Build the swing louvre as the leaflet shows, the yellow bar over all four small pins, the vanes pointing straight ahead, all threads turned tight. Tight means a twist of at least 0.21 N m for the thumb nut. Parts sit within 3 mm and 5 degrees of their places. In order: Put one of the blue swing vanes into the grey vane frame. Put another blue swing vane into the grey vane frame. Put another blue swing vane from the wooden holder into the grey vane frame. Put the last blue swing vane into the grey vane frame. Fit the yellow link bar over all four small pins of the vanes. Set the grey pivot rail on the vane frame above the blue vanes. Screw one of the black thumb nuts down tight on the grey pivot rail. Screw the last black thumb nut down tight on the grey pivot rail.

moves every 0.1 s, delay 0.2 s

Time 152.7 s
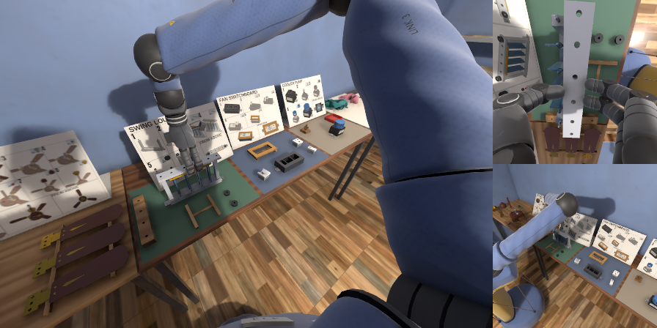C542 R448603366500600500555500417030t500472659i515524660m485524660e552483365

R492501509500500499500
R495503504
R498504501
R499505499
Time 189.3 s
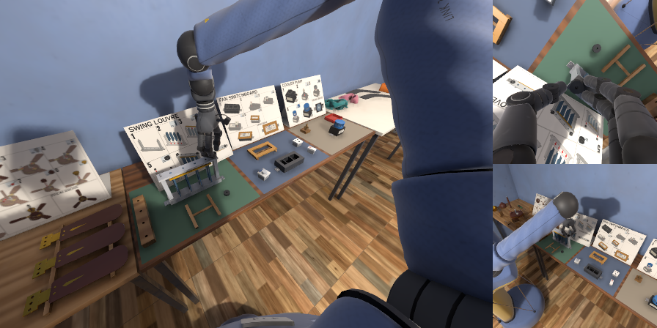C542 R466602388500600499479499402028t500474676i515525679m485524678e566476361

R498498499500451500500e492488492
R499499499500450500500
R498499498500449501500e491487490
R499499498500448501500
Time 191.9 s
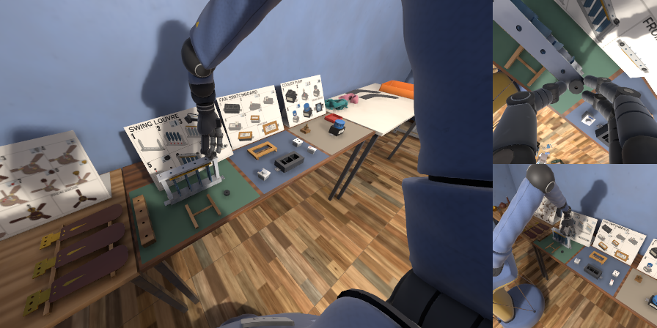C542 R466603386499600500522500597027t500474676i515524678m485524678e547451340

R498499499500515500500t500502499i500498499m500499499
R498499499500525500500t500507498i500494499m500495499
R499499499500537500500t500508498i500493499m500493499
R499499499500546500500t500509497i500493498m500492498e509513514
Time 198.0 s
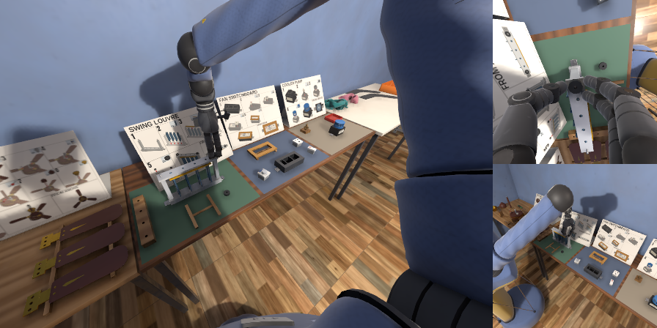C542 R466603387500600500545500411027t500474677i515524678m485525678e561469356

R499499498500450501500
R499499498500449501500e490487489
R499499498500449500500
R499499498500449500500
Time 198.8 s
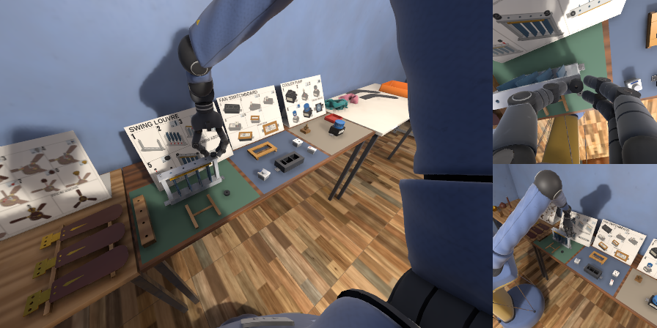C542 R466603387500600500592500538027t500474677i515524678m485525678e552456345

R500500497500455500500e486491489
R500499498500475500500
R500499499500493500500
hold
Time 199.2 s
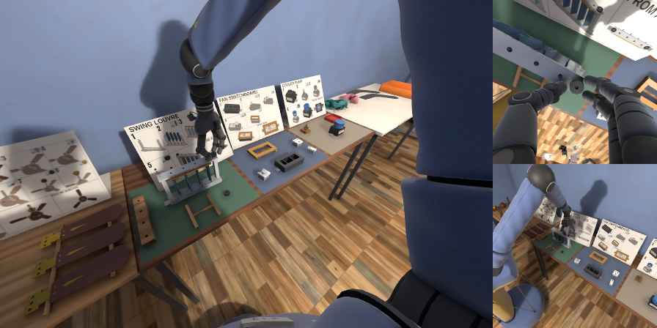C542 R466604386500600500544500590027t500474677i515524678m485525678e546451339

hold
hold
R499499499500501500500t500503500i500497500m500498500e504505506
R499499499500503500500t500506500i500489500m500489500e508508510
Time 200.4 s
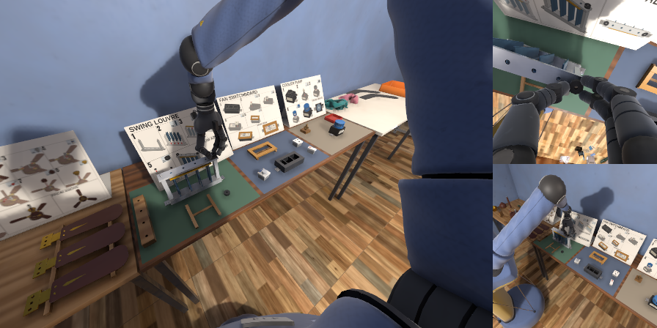C542 R466604387499600500570501571017t500479677i515519679m485518678e558463351

R499498500501551499500m500495498
R500498501500551499500e506515511
R500498501500551500500
R500499500500551500500
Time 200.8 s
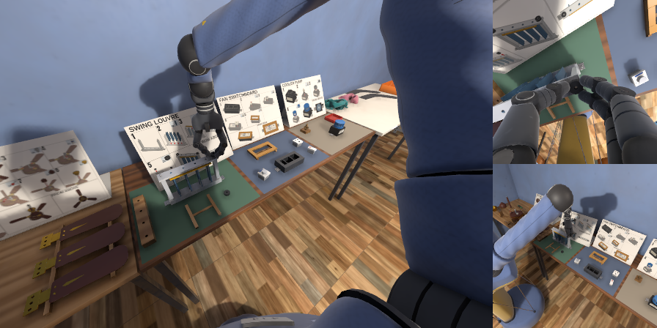C542 R466604387500600500600500506015t500479677i515518678m485517678e562470357

R501498500500551499500e505514510
R501498500500551499500
R501498500501551499500
R501498500500551499500e505514508
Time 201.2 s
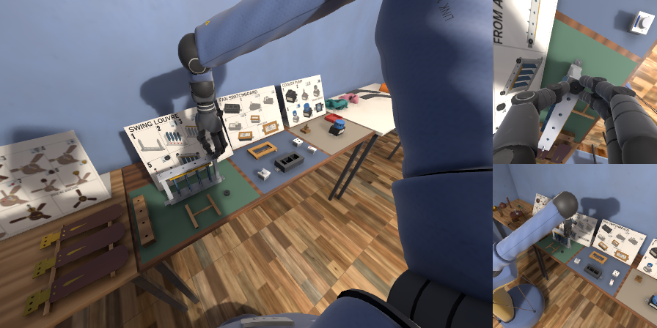C542 R466604387499600499577500436015t500479677i515517678m485518678e566476361

R501498499500548499500
R501498499500545499500e501506503
R501498499500546500500e502505503
R501498498500548500500i500494498m500492497
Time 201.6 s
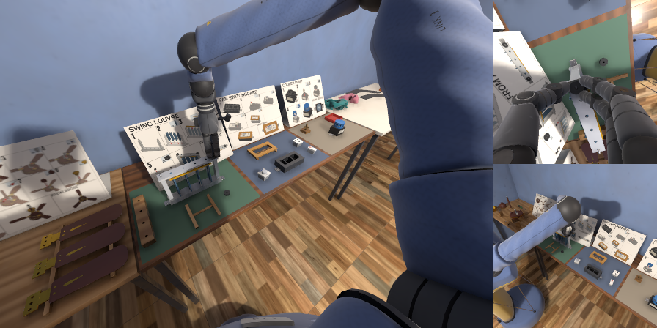C542 R466604387500600500514500401015t500480677i515517678m485518678e568482364

R501498498500535500500
R500498499500516499500
hold
hold
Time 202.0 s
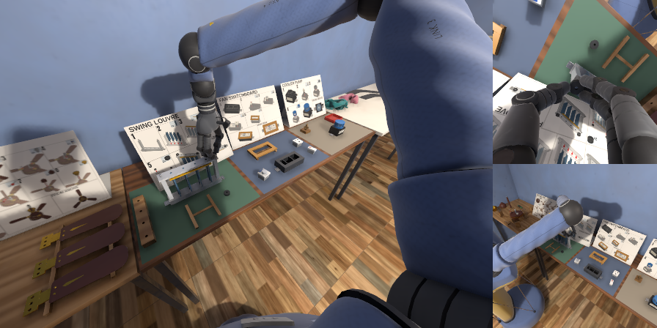C542 R467604387499600500454499411015t500480676i515518678m485519678e570485366

R499498498500501500500
R499498498500505500500t500514494i500489496m500488496
R498498499501512500500t500519491i500485494m500484494e499502501
R498498499501520500500
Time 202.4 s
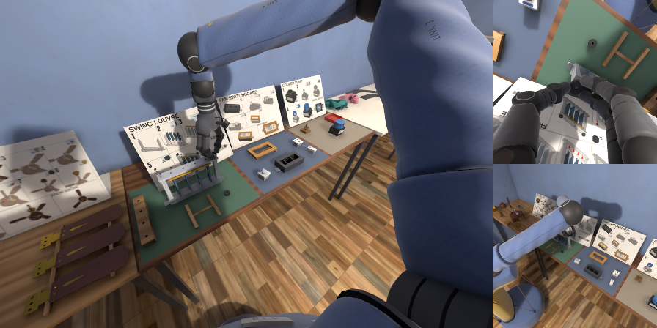C542 R467604387500600499450500414015t500480676i515518678m485519678e569485366

R498497498500527500500t500517493i500487495m500486495
R498497499500532500500t500518493i500486495m500485495e501509505
R498497499500534500500t500519492i500485495e500505503
R498497498500535500500e498494497
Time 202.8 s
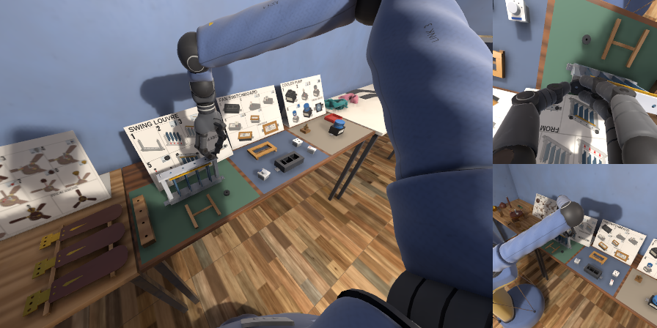C542 R467604387500600500428500431014t500481676i515517678m485518678e570487367

R498498499500535500500e498494497
R498497499500533500500
R498498499500521500500
hold
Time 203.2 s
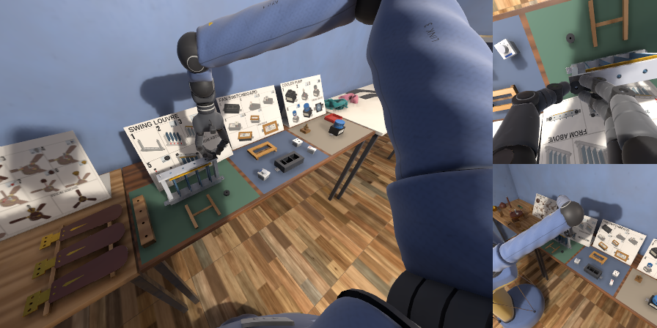C542 R466604387500600500403500474014t500481676i515517678m485517678e569486367

hold
Rt500519492i500487495
R498498499500503500500
R498497499500517500500e501503501
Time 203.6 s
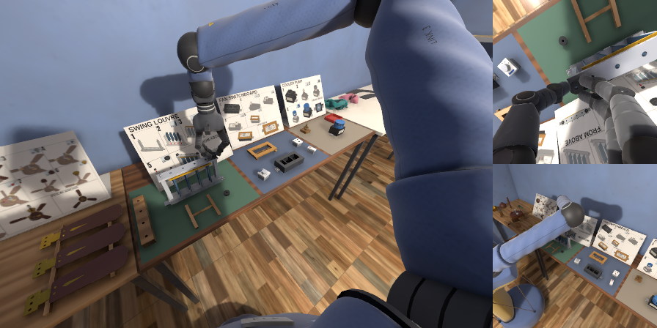C542 R467604387500600499400500492014t500481676i515517678m485518678e570488368

R498497499501529500500e500499499
R498497499501523500500
hold
hold
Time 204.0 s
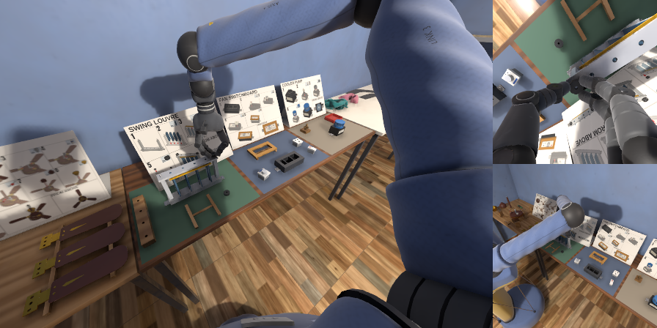C542 R467604387500600500401500514014t500480676i515517678m485518678e570487367

hold
R498497499500517500500e501503502
R498497499500531500500
R498497499500524500500
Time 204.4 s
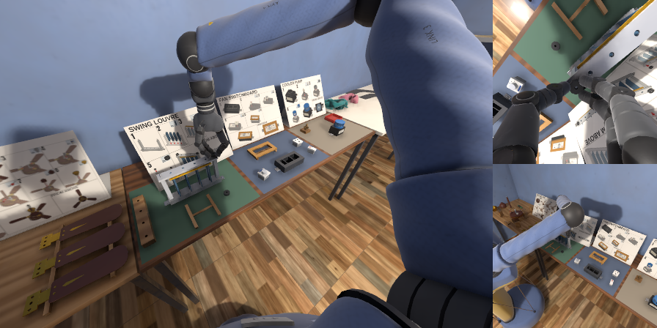C542 R467604387500600500402500522014t500480676i515517678m485518678e570487367

Rt500518492i500489496
hold
hold
Rt500509496i500495498m500492497e501497498
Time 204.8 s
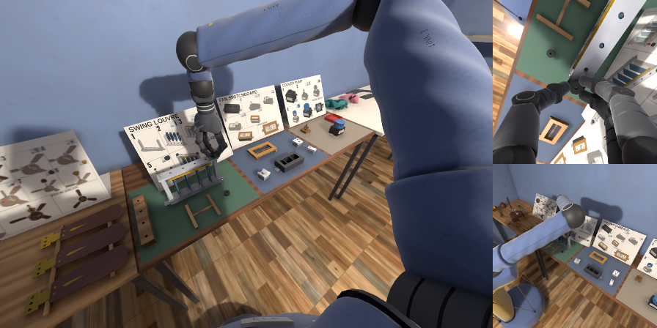C542 R466604386500600499413501549014t500480676i515516678m485519679e570489368

Rt500501500i500501500m500499500e499493496
Rt500499500i500502500m500502500
Rt500498500i500503500m500503500
Rt500497500i500504500m500503500
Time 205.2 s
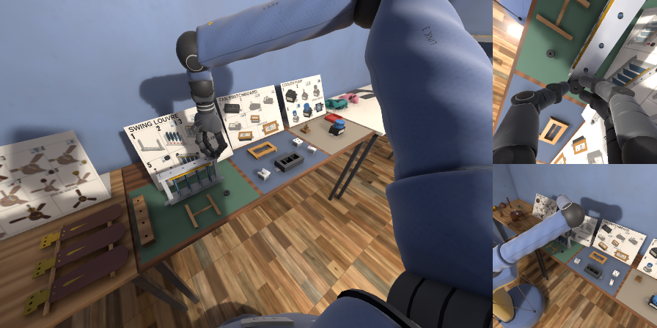C542 R466603386500600499413501549016t500479677i515516678m485519679e569487367

Rt500493500i500509500m500507500
Rt500488499i500515499m500510499
Rt500492499i500512499
Rt500496500i500506500
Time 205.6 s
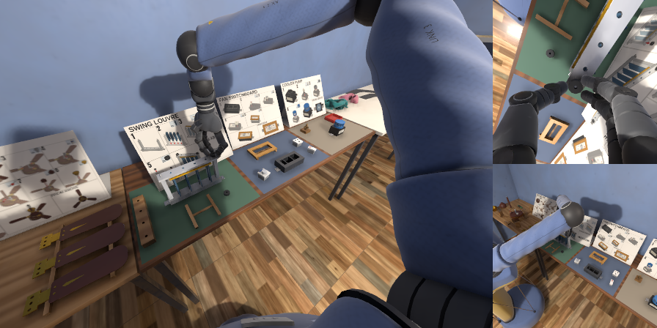C542 R466603387500600499413500549025t500475677i515521678m485523679e570487367

Rm500502500
Re500496498
R499498499e498492496
Re498491495
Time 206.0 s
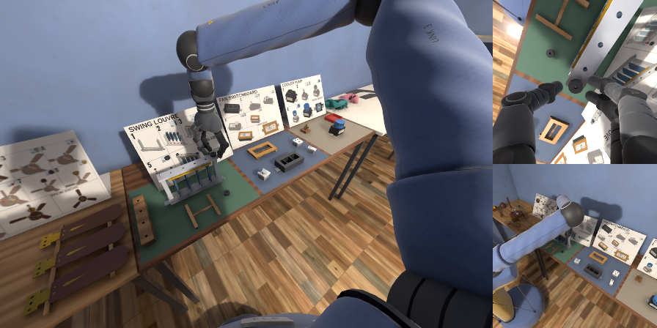C542 R466603387500600499413500549042t500467677i515532678m485531678e570487367

hold
hold
hold
hold
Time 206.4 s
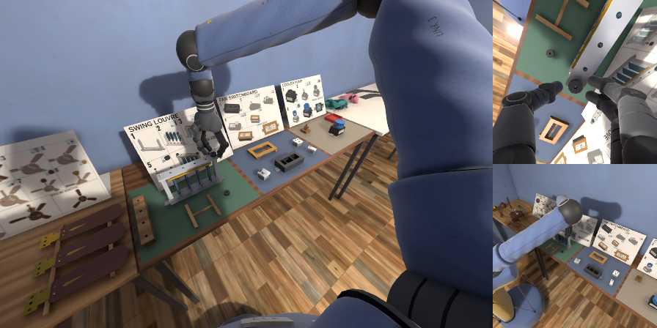C542 R466603387500600500413500549042t500467677i515532678m485531678e569484365

hold
R499488499
R500477499500498500500
R500469498500488500500
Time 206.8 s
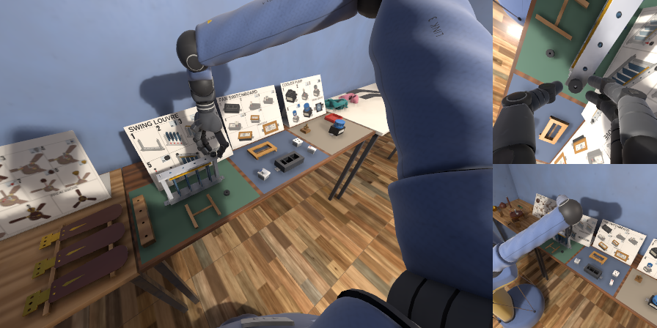C542 R466603387500600499413500549042t500467677i515532678m485531678e569484365

R501468496500476500500e501478486
R501472494500468500500e501477485
R503480492500465500500e502481487
R505491490500465500500e504488491
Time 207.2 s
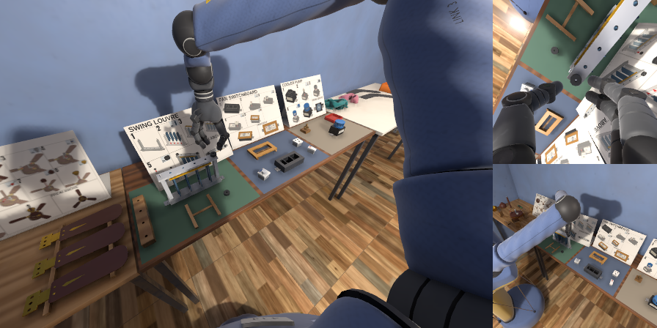C542 R467592386500600499406500533042t500467677i515532678m485531678e570477361

R506499488500465500500e505492493
R508510485500465500500e506497497
R509519482500464500500e506501500
R511528480500465500500e506506504
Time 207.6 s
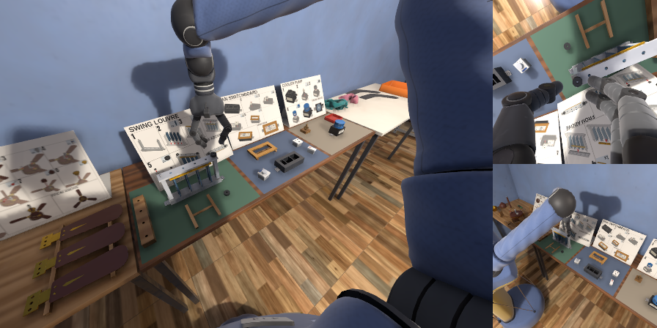C542 R469588383500600500402500482042t500467677i515532678m485531678e572470356

R511534478500465500500e506510506
R512536478500465500500e505511507
R512537478500465500500e503512508
R510537481500465500500e500513510
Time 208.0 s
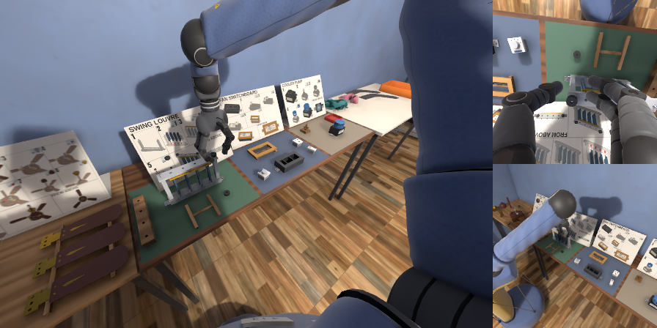C542 R473599375500600500424500435042t500467677i515532678m485531678e574471357

R508539484500466500500e497515511
R505537489500468500500e496516512
R503533493500472500500e494516511
R501523496500480500500e495512509
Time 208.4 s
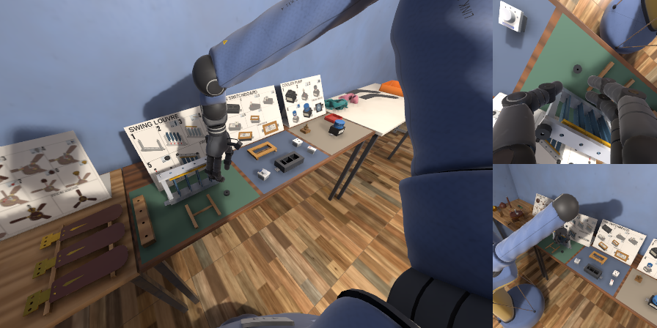C542 R478616368500600500466500406042t500467677i515532678m485531678e573476360

R500513497500488500500e497508506
R499505498500494501500e500505503
R499502499
R500499499500500500500
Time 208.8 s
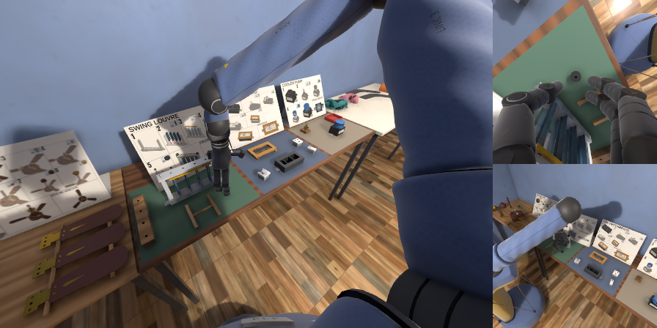C542 R479627366501600500497500400042t500467677i515532678m485531678e570481363

hold
hold
hold
R499499499
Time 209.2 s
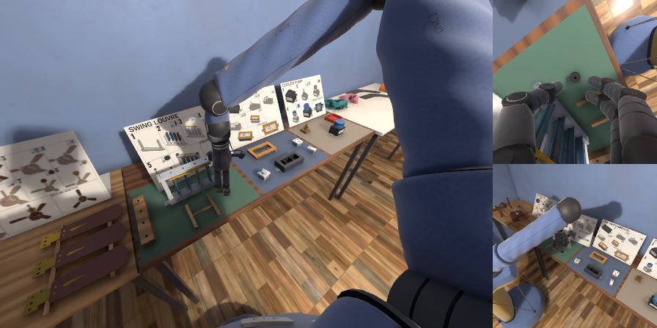C542 R479627366500600500498500400042t500467677i515532678m485531678e570481363

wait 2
R499508499
R499517500
R499523500
R499523499
R499519499e496513508
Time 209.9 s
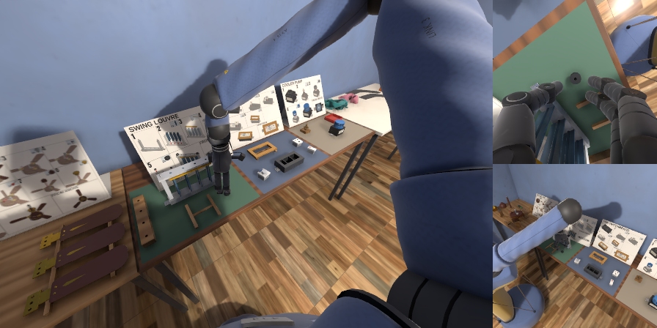C542 R479631366500600500498500400042t500467677i515532678m485531678e569483365

R500515499e497510506
R500510499
R500507498
R499503499
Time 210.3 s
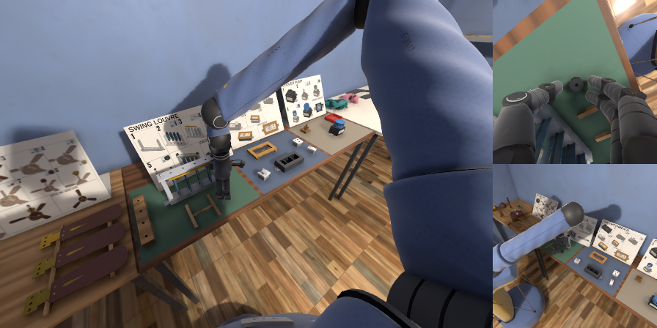C542 R479640366500600500498500400042t500467677i515532678m485531678e566489368

hold
hold
R499500499t500508500i500492500m500492500
Rt500512500i500488500m500488500
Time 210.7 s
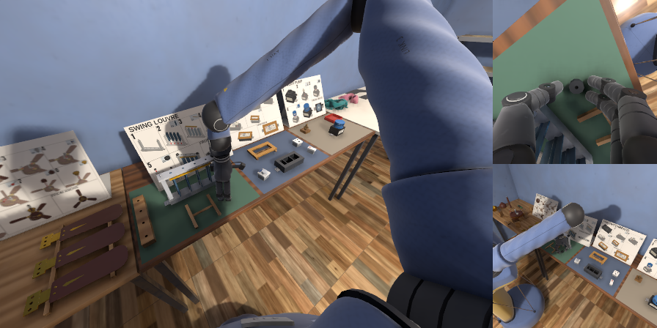C542 R479642366500600500498500400042t500467677i515532678m485531678e566490369

Rt500512500i500488500m500488500
Rt500512500i500488500m500489500
R500500498t500508497i500494498m500494498
Rt500514494i500490496m500491496
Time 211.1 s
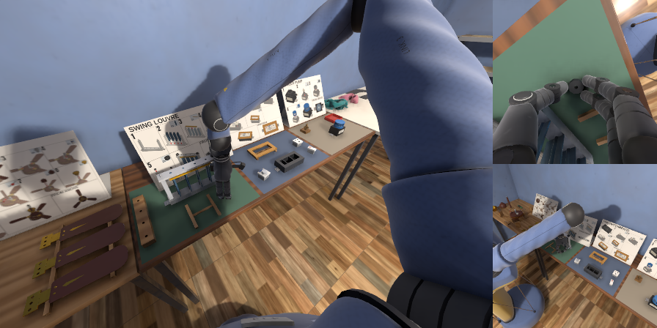C542 R479641367500600500498500400021t500477677i515521678m485520678e566490369

Rt500519491i500486494m500488495
hold
R499497499t500515494i500487495m500491497
R499488499t500511496i500489496m500494498
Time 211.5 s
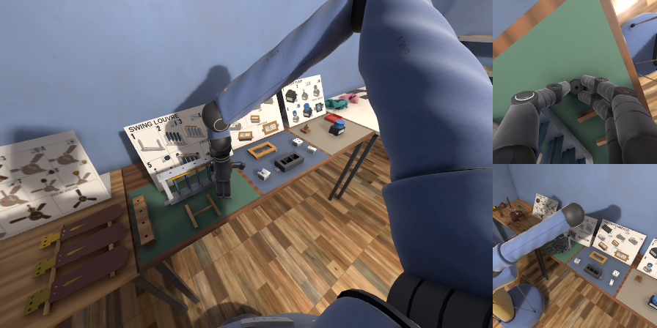C542 R479642366500600500498500400015t500480676i515520678m485517677e566490369

R499476499
R500460498e512476485
R500449499e514468480
R498443499500499500500t500512495m500493497e515467478
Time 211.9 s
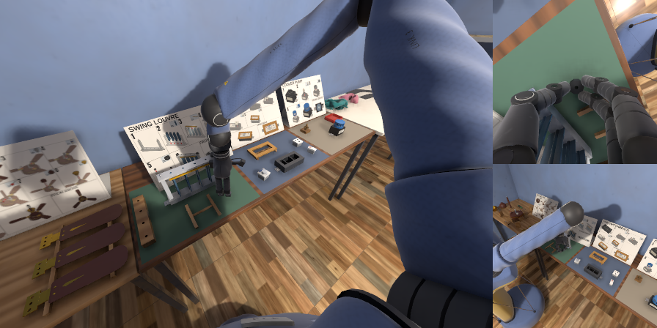C542 R479635366500600500498500400016t500480676i515520678m485517677e567487367

R496444499500496500500t500514494i500487495m500491496e512470478
R490453498500485500500t500516493i500485494m500490496e502474480
R484463497500473499500t500517493i500484494m500489496e491477484
R480475496500467499500e483482488
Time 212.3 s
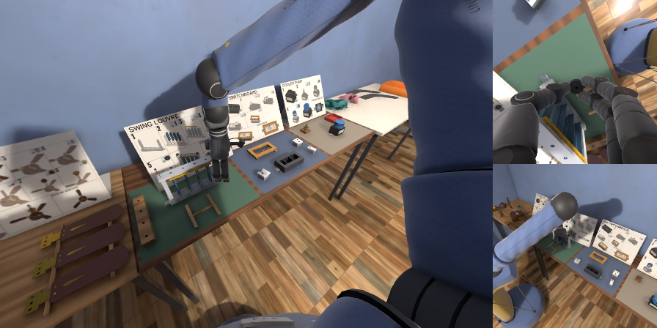C542 R478612366499600501503501400015t500480676i515520678m485517677e573473358

R479484495500466500500e481487492
R479490496500465500500e481490494
R480492495499465500500e480491494
R480494495500466500500e480492494
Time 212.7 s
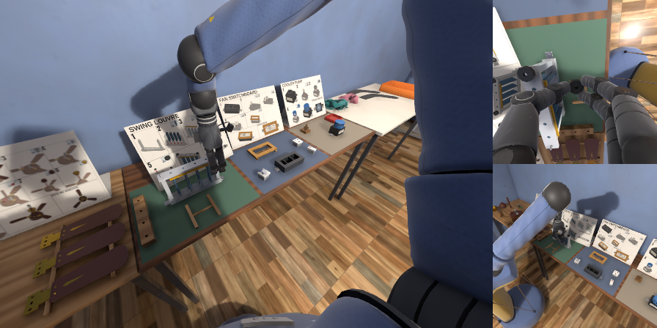C542 R470603365500600500549500413015t500480676i515520678m485517677e568465352

R479494495500466501500e480492493
R479494495500465501500e480493494
R480494496500466500500e480493494
R480494496500466500500e480493493
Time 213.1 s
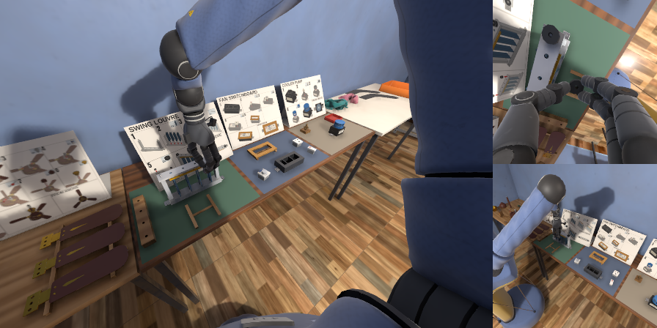C542 R462601363500600500585500447015t500480676i515520678m485517677e559460349

R480494495500465501500e480493491
R480493495500465501500
R480493496500466501500
R480494495500466501500
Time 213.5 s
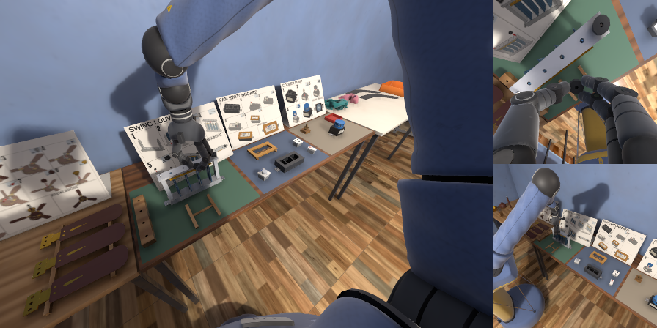C542 R453598362500600500600500496015t500480676i515520678m485517677e550456345

R480494495500466500500
R479494495501466500500e476491487
R479494495500466500500e477491486
R480494495500466501500e478493487
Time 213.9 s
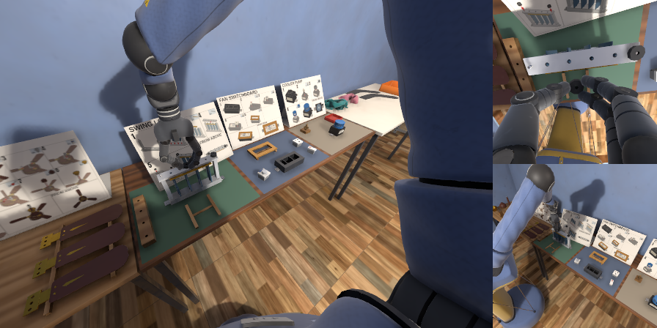C542 R445596360500600500589500545015t500480676i515520678m485517677e541453340

R480494496500466501500
R481494496500466501500
R480494496500465500500
R480494496500465500500
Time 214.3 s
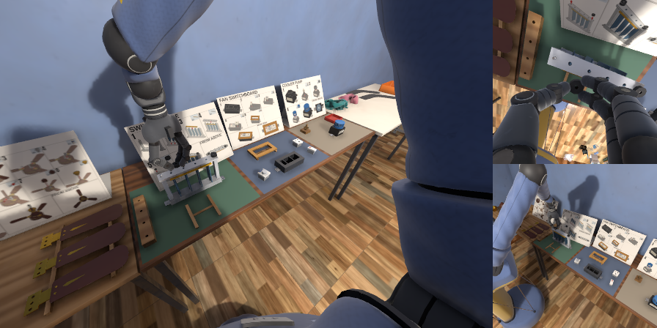C542 R437594359500600500556500583015t500480676i515520678m485517677e532449334

R480497495500466500500
R481502495500469501500e477499488
R484507496500474501500
R490511497500483501500
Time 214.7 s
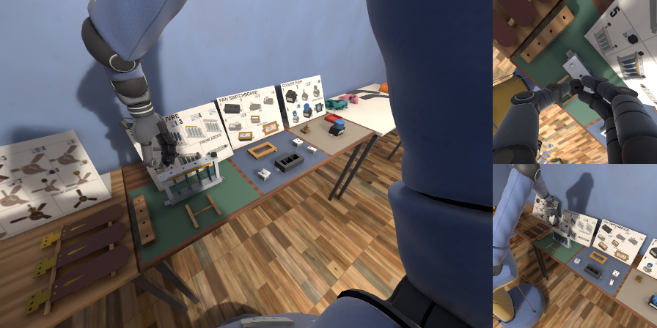C542 R429593358500600500509500600015t500480676i515520678m485517677e523446328

R495512498500492500500
R498508499500497500500t500514494i500485494m500492497
Rt500511496i500488495m500495498
hold
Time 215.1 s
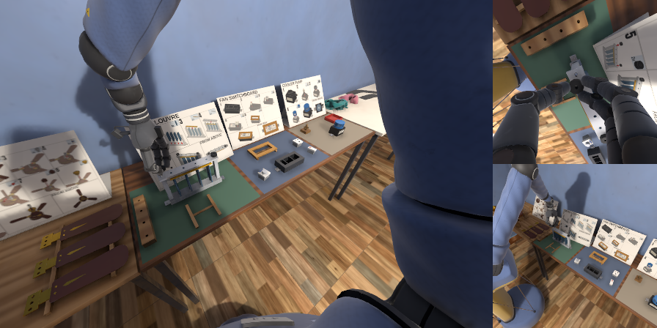C542 R425598357500600499488501599015t500480676i515520678m485517677e516447326

hold
Rt500511496
hold
hold
hold
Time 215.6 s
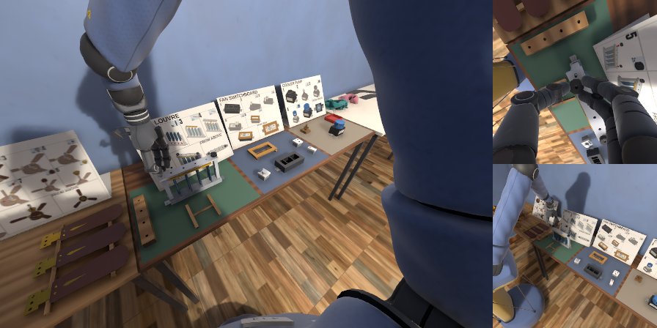C542 R425598357500600499487501599016t500480676i515520677m485517677e516447326

hold
R500499499
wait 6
R495502497
R490505496
R490507496
R494506497
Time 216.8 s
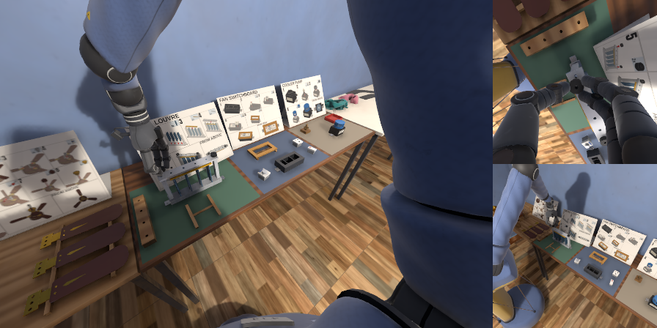C542 R424599357500600499487501599016t500480676i515520677m485517677e515448326

R498505498
R499504499
R500502499
hold
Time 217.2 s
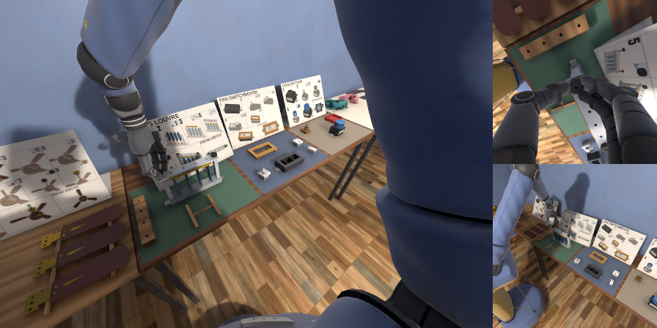C542 R422601356500600499487501599016t500480676i515520677m485517677e513450327

hold
hold
R499501498
R499502498
R499503499
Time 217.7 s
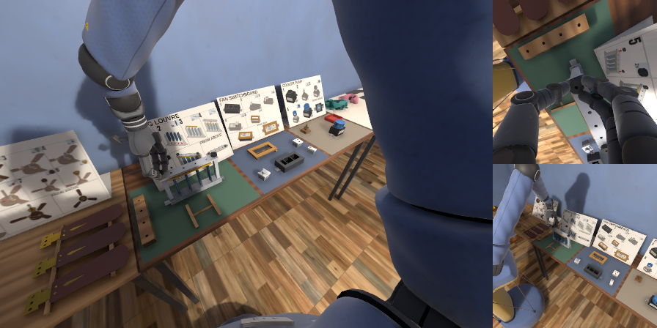C542 R422602356500600500487500599016t500480676i515520677m485517677e512450327

R500502499
hold
Rt500513495i500487495m500493498
Ri500486495
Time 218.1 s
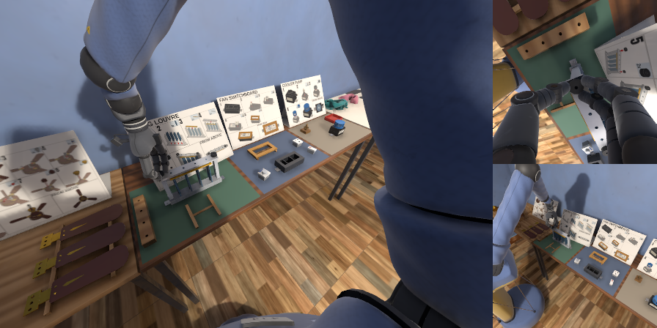C542 R422603356500600500487500599016t500480676i515520677m485517677e512451328

hold
R499500499500501500500t500512495i500487495m500494498
R499500499501509500500t500510496i500489496m500496499
R499499499501521499500m500497499
R499499499500535499500
R498500499500546500500t500509497i500490497
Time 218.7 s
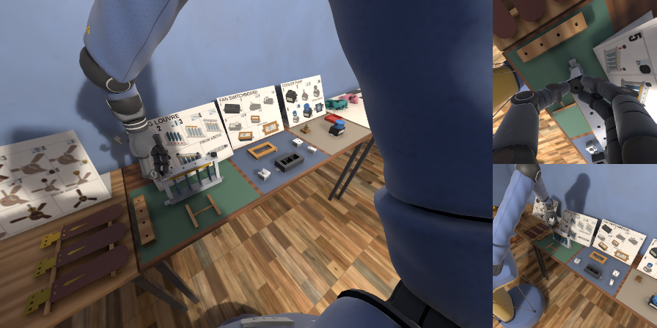C542 R422603356500600500496500600016t500480676i515520677m485517677e512451329

R498499500500551500500e508515521
R498499500500553499500t500508497i500491497m500498500
R498500500501553499500
R499500501501553500500i500492497
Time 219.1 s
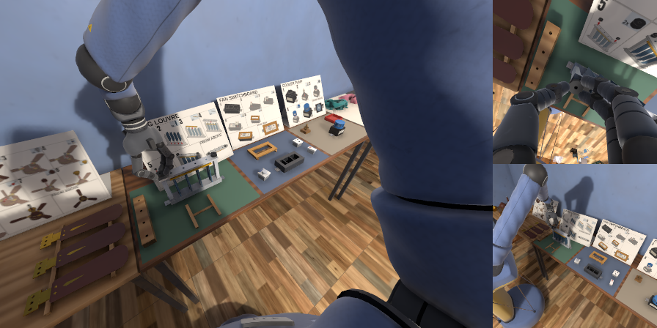C542 R422603356500600500559500581016t500479676i515519677m485517677e516456336

R499499501500552500500
R499499501500553500500e507519519
R500500501500553499500
R500500501501552499500
